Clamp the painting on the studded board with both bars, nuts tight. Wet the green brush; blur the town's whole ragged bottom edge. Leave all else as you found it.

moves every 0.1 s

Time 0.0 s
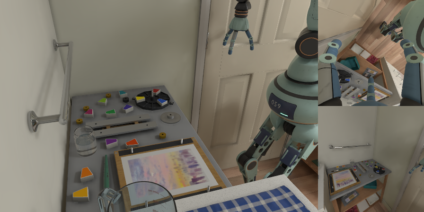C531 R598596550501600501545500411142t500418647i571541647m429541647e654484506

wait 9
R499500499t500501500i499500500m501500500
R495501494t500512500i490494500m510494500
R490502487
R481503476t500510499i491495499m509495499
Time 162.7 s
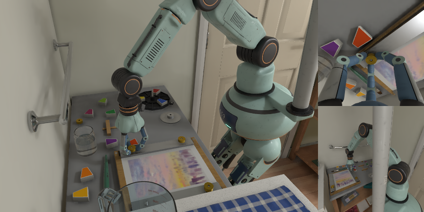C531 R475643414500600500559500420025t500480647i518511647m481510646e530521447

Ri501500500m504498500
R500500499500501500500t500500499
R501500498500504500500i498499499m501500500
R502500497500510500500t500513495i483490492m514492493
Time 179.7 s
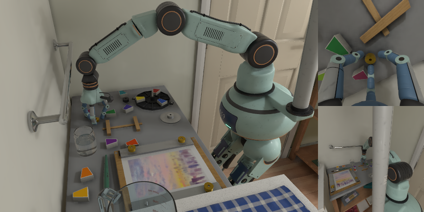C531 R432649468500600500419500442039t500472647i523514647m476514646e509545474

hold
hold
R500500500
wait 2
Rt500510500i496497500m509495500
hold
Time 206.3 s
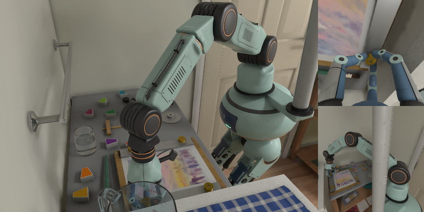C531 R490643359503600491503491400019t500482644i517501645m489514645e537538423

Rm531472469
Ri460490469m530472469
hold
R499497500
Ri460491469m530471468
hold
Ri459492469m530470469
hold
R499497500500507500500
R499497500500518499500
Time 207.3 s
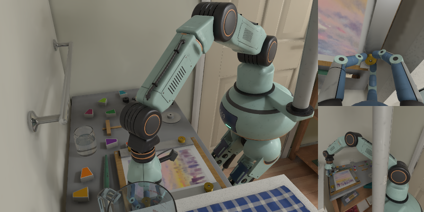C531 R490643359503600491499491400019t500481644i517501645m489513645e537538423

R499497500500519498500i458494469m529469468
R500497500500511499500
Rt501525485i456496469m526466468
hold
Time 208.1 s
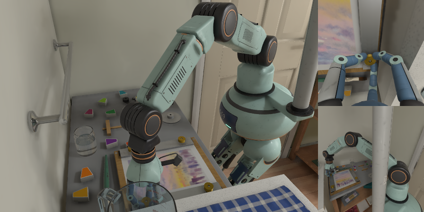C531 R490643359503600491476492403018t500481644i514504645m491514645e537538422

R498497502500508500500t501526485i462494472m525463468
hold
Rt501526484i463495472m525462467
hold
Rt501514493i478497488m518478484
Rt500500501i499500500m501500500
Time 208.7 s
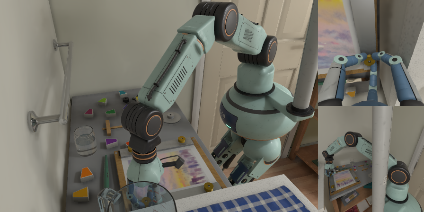C531 R491643358502600491467492406017t500481644i513503644m491515645e538537422

Rt500498500i501501500m498501500
Rt500496500i502503499m496501500
R498499501500501500500t500493500i507507499m489502500
Rt500491501i508509500m488502500
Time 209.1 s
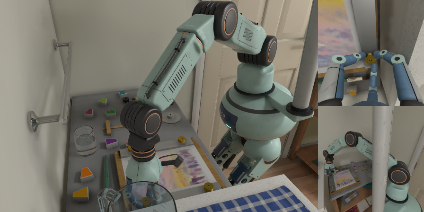C531 R490642359502600490466492406026t500477644i518505645m488517645e537537423

Rt500496502i508510501m489498501
Rt500500501i503506501m494497501
Rt500502501i500502501
R500499500
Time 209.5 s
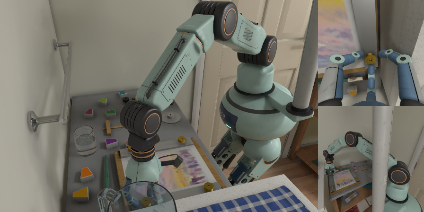C531 R490642359502600490465492407041t500472646i525514646m476515646e537537423

R500498500m500499500
R500497500t500499500
R501493500
R502487499
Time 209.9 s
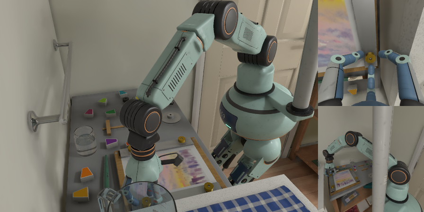C531 R490641359502600490465492407041t500472646i525514646m476514646e538536423

R501484500500497500500
R499485502501492500500
R494487505501485501500
R488492509500477503500
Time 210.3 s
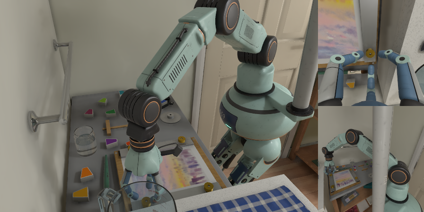C531 R490635359503600491474492404041t500472646i524514646m476514646e538533424

R483495512500470503500
R481497514501465503500
R480499514501462504500
R480499515501461504500
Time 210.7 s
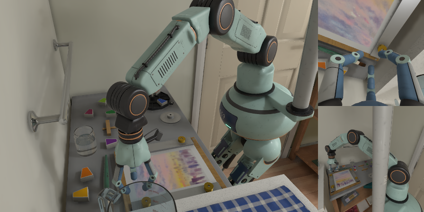C531 R482633365502600493520493402041t500471646i524514646m476514646e535534427

R480499515501461503500
R480500515501461503500
R480501515501461503500
R480501515502462503500
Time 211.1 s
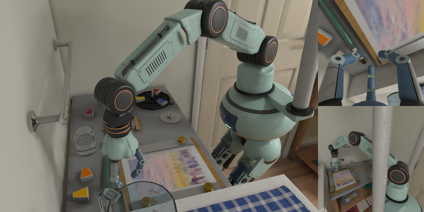C531 R474633372501600496572496431041t500471646i524514646m476514646e531537429

R480502515502461502500
R479502515501461502500
R481504514501463501500
R482504513501466501500
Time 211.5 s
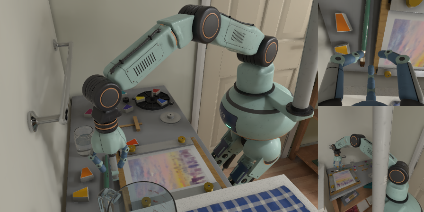C531 R464634379501600499599499488041t500471646i524514646m476514646e527542431

R486506510501473501500
R491506506501482501500
R495505504501490501500
R498503502500496501500
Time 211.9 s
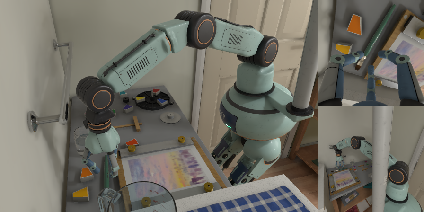C531 R460636382500600500599500517041t500471646i524514646m476514646e525545432

hold
R500500500500500500500
R500500500
hold
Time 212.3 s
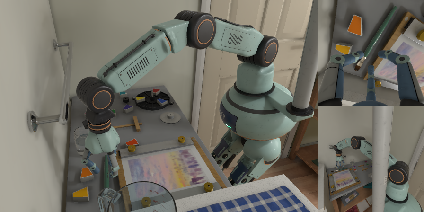C531 R459636383500600500598500519041t500471646i524514646m476514646e525545432

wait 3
R500501500
hold
R500501499
hold
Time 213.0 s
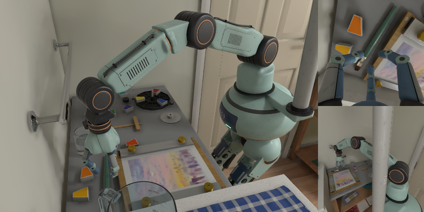C531 R459637383500600500598500519041t500471646i524514646m476514646e525546432

hold
hold
R500505500
R500512500
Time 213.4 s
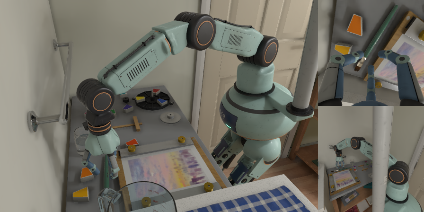C531 R459637382500600500598500519041t500471646i524514646m476514646e525546432

R500519500
R500522500
R499519499
R499513499
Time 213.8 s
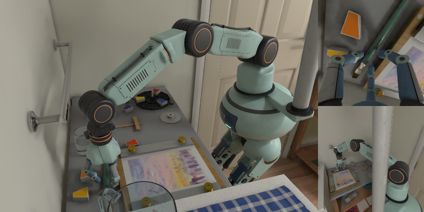C531 R459647382500600500598500519041t500471646i524514646m476514646e523551431

R500510500
R500507500
hold
hold
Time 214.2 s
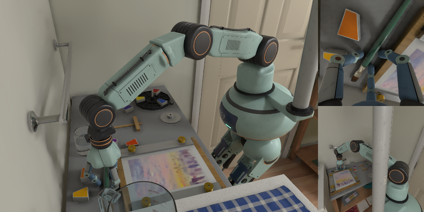C531 R459649382500600500598500519041t500471646i524514646m476514646e523553431

hold
Rt500511500i490494500m510494500
hold
Ri493496500m507496500
Rt500503499i495497498m505497498
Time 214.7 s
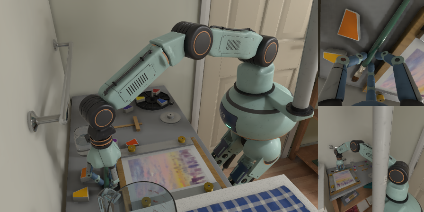C531 R459649382500600500598500519023t500481647i517510647m484510647e523553431

Rt500506497i491495495m508495495
Rt500510495i487492493m512492493
R500496500
R500488500t500510496
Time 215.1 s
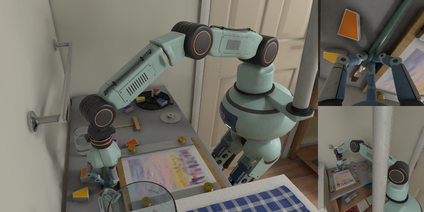C531 R459649382500600500598500519013t500482646i509508644m490508644e523552431

R501474501499502500500t500511496i496493497
R501459502498504500500i498493497m503493497
R501450506496509500500t500511495
R501447511492517499500
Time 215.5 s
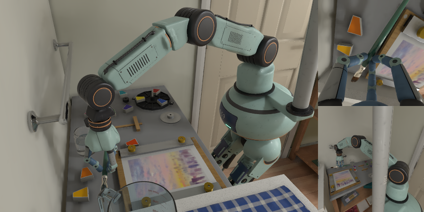C531 R459633383499600497599501512010t500482646i507508643m492508643e526541434

R500451515488523498500
R500460518486526497500i498491497m502491497
R500469518486527495500
R499475517486528494500
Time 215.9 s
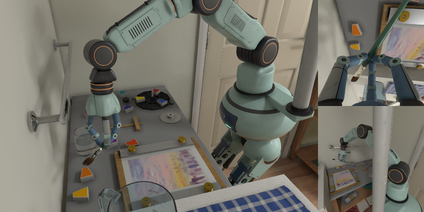C531 R460614390498597478596496474010t500482646i507508643m492508643e530522446

R498479517485527493500
R498482517485526491500i499491498m501491498
R497484516485526489500
R496486516485525488500
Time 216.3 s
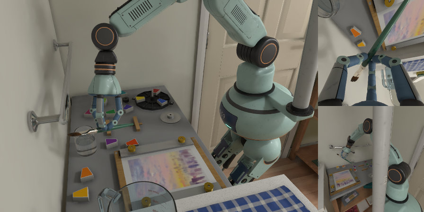C531 R459606396496590457577475441010t500482646i507508644m492508644e533514456

R496488515485524487500
R496490515484523486500i501491497
R495491515484522485500
R494492515484522483500
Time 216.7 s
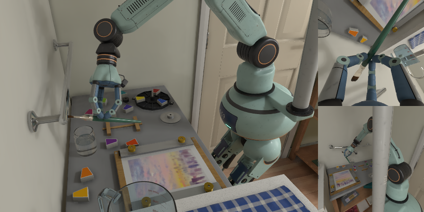C531 R457601402495579438544446428010t500482646i507507643m492507644e534510464

R494493514484521482500i501491498m499491498
R493494513484520481500
R493495513484518479500
R492496513484517478500
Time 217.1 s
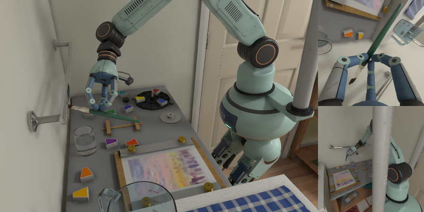C531 R455598407494566425508425434008t500484645i509505643m491505644e531512470

R491497513484516478500t500505499i492499497m508499497
R491497513484515478500m508500497
R490498512483513477500t500495503i503505503m498505503
R490498511483512476500t500493503i507506504m494506504
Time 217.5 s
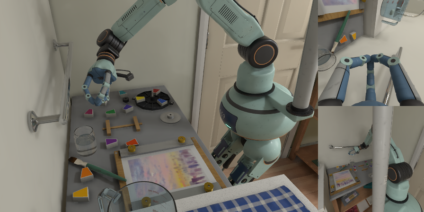C531 R451596412493548412467416457000t500491643i507502643m493502643e525517475

R489499511484511475500t500494503
R493500508489506483500
R497501503495502493500m498501501
hold
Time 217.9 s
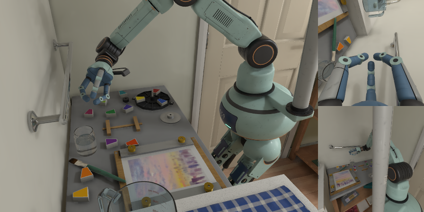C531 R447595416493532406439424479014t500484647i513508646m488508646e521522478

hold
R501500496503500500500t500494500i505503500m494503500
R502500492508500500500t500489500i509505500m490505500
R505501486514499501500m491505500
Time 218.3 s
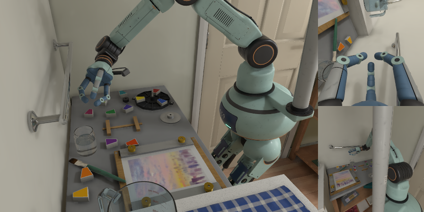C531 R447595415493535406438425477021t500481647i516509646m484509647e522521476

R507502481519498501500
R508505476524498502500
R509508472528497502500
R509511470529496501500
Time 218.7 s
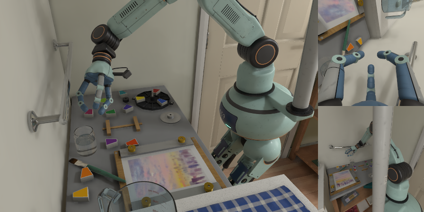C531 R451599405495566425442437449037t500473647i522513646m477513647e528515468

R509517471529497501500
R509524471529496501500
R509532472528496501500
R507542475525497500500
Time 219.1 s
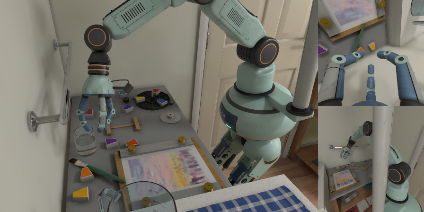C531 R455609393498591458446463424037t500473647i522513646m477513647e529519454

R506549479521497500500
R504548487514498500500
R502542493508499500500
R501531497504499500500
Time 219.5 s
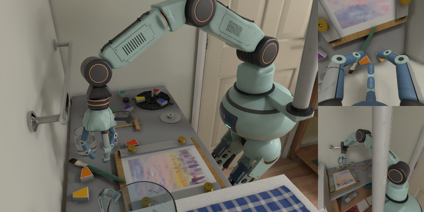C531 R456627388499598478449481416037t500473647i522513646m477513647e525533442

R501520498
R501510500
hold
hold
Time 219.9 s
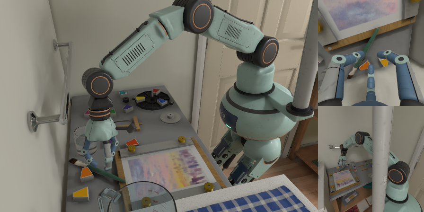C531 R457635387499598480449483415037t500473647i522513646m477513647e524536441

hold
hold
R499507500t500503499i497499499m504498499
R499515501t500508497i491495496m510494496
R499521502501500500500t500504499i496498499m505497498
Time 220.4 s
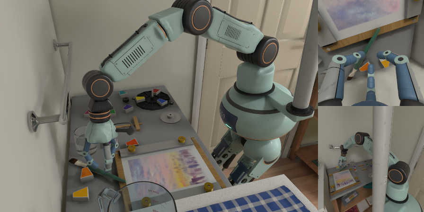C531 R456638387499598480449483415029t500477646i519511645m481511645e523538441

R499523502t500498501i502501502m498501501
R499518501t500496502
R500512501500501501500
R500508501
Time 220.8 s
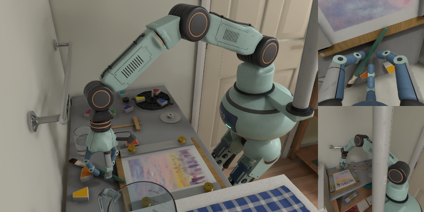C531 R456646388499598481449483416032t500475647i521512647m479512646e522542440

R500507500500500500500
R500505500
hold
hold
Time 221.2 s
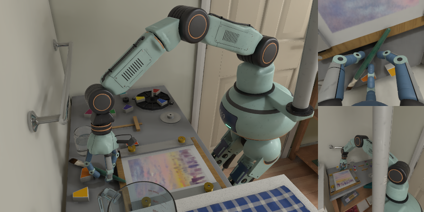C531 R456648388499598481449483416033t500475647i521512647m479512646e521543440

hold
hold
Rt500512500i490494500m510495500
Rt500504499i495497498m504498499
Rt500504500i496498500m503498500
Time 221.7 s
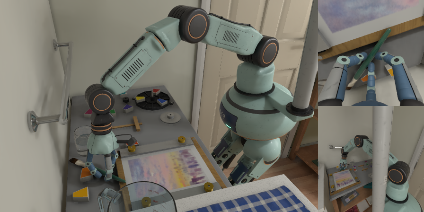C531 R456648388499598481449483416022t500481647i515509646m484510646e521543440

Ri499499500m504497500
Rt500501500i501500500m503498500
Rm504497500
Rt500506498i494496497m505496497
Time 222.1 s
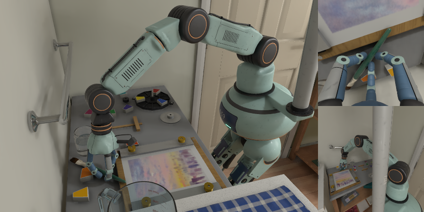C531 R456648388499598481449483416020t500480647i516509646m486509647e521543440

Rt500512495i486492494m512493493
Rt500517492i481489489m518489488
Ri485490491m515489490
Rt500517492i491490494m509490494
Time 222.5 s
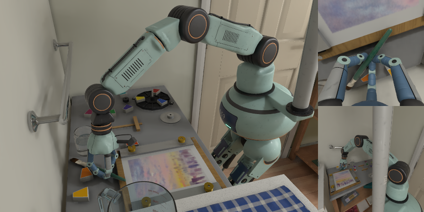C531 R456648388499598481449483416008t500483646i506507643m494507643e521543440

Ri493490495m507490495
Ri493489494m507489494
hold
hold
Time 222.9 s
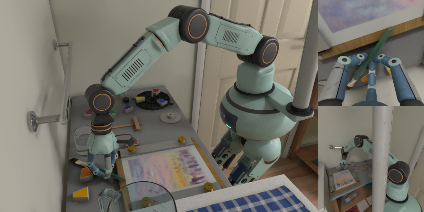C531 R456648388499598481449483416008t500483646i507507643m494507643e521543440

R500495500t500516492i493488494m506488494
R500489500
R501480500
R501474501i495489494m505489494
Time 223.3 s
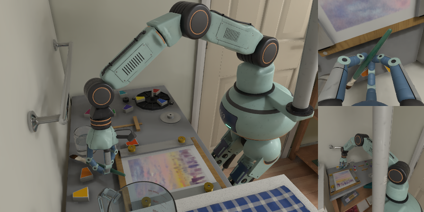C531 R456641388499598481449483416007t500483647i506506643m493506643e522540440

R502470501
R502471501t500517491i496489495m504489495
R502476500
R501484500
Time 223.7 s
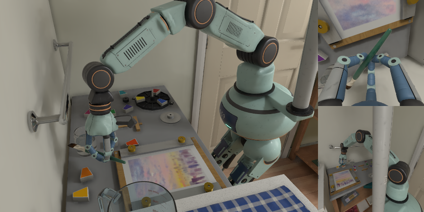C531 R457631388499598481449483416007t500482647i506505643m493505643e525533442

R501492500
Rt500518490i497490496m503489496
hold
hold
